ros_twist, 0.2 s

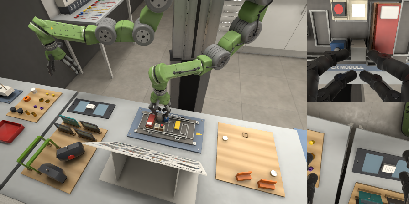R 80 -754 203, 0 0 -100, 0 100 0, 126, tips 18 -74 147, 18 74 147, -18 74 147, -18 -74 147. L 296 -210 75, 0 -1 -100, -28 -96 1, 26, tips 18 22 146, 18 -20 146, -18 -9 147, -18 10 147. Base. Camera 853 -200 776, -67 -5 -74, -1 100 -6

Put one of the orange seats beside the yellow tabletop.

right_twist: {linear: {x: 0.000, y: 0.000, z: 0.000}, angular: {x: 0.00, y: 0.00, z: 0.00}}
right_gripper: {position: 0.126}
right_thumb: {thumb_x: 0.000, thumb_y: 0.000, thumb_z: 0.000}
right_index: {index_x: 0.000, index_y: 0.000, index_z: 0.000}
right_middle: {middle_x: 0.000, middle_y: 0.000, middle_z: 0.000}
right_ring: {ring_x: 0.000, ring_y: 0.000, ring_z: 0.000}
left_twist: {linear: {x: 0.033, y: 0.040, z: 0.091}, angular: {x: 0.01, y: 0.00, z: 0.22}}
left_gripper: {position: 0.022}
left_thumb: {thumb_x: 0.000, thumb_y: -0.031, thumb_z: 0.000}
left_index: {index_x: 0.000, index_y: 0.026, index_z: 0.000}
left_middle: {middle_x: 0.000, middle_y: -0.016, middle_z: 0.000}
left_ring: {ring_x: 0.000, ring_y: 0.008, ring_z: 0.000}
cmd_vel: {linear: {x: 0.000, y: 0.000}, angular: {z: 0.00}}
